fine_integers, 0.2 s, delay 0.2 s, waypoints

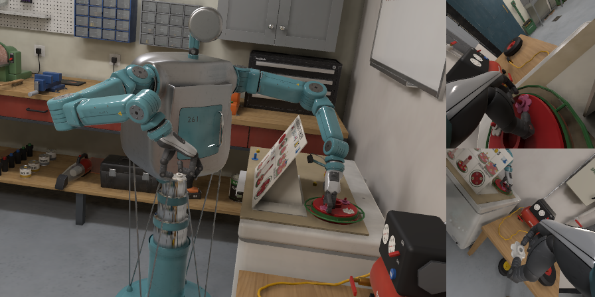R 470 -357 226, 0 0 -100, 59 81 0, 19, tips 17 22 106, 17 69 108, 7 43 68. L 559 231 38, 0 0 -100, -68 73 0, 30, tips 15 -17 108, 16 -79 108, 6 -43 70. Base. Camera 1366 -1090 682, -68 67 -29, 67 73 10
47044,-35696,22637,9785,29833,-38,1910,1669,2202,10599,1708,6888,10765,651,4336,6788,55912,23122,3795,-11430,29226,-25,2960,1542,-1652,10756,1578,-7876,10767,634,-4347,7010,0,0,0

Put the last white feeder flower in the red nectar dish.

47078,-35631,22637,9924,29788,28,1712,1717,2244,10608,1806,6653,10694,650,4383,6753,55820,23309,3564,-11568,29178,-16,3447,1476,-1241,10837,1566,-7951,10784,634,-4347,7410,-7,3,0
